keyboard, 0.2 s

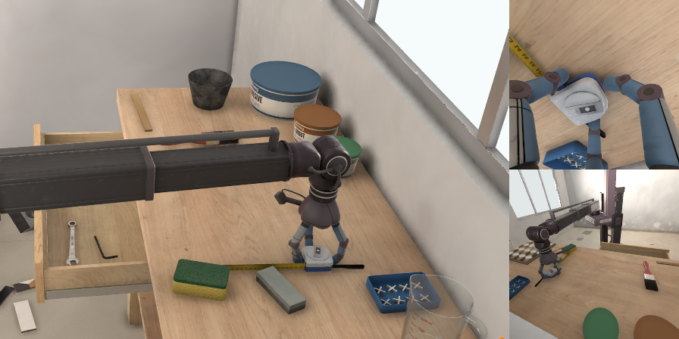R 242 1035 1345, 0 100 0, 76 0 65, 63, tips 0 -44 147, 19 11 146, -45 27 147. Camera 1935, 6 53 85, 99 -11 0

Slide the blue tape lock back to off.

> d1 x1
